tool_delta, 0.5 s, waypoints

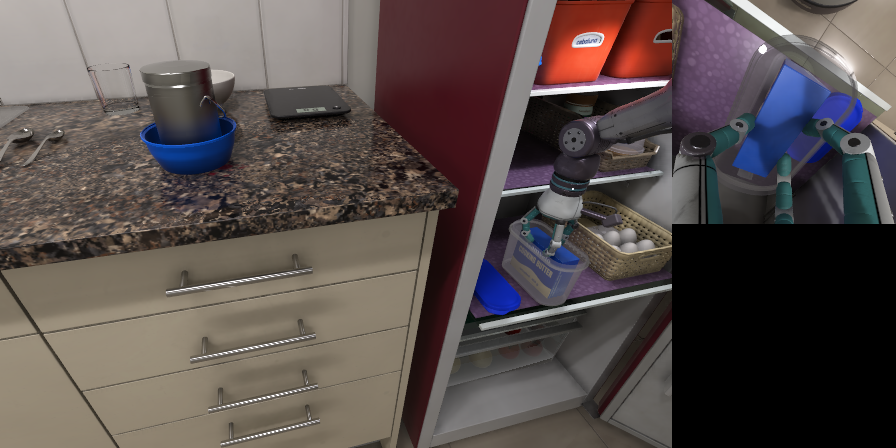R 426 458 603, 0 100 0, -97 0 -26, 46, tips 0 -36 123, 22 13 122, -24 14 122. Camera 1162, 0 56 83, 100 0 0

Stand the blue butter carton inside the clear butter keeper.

R500500493500500500508t500495500i504503500m496503500
